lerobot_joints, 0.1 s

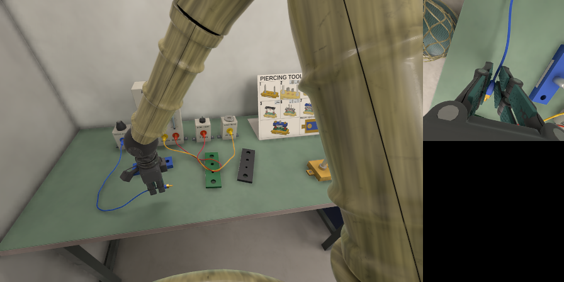R joints 144 -7 41 120 -44 -29 155, 538 130 89, 9 3 -100, 98 19 9, 14. Torso joints 666. Base. Camera 135 -12 622, 76 -10 -64, -14 -99 0
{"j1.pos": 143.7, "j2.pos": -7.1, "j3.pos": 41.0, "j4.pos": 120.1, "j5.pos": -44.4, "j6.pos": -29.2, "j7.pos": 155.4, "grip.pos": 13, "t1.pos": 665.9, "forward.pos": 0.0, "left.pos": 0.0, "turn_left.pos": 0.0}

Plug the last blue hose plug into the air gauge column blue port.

{"j1.pos": 145.5, "j2.pos": -6.6, "j3.pos": 39.7, "j4.pos": 121.1, "j5.pos": -49.2, "j6.pos": -23.0, "j7.pos": 152.1, "grip.pos": 0, "t1.pos": 665.8, "forward.pos": 0.2, "left.pos": 0.0, "turn_left.pos": 0.0}
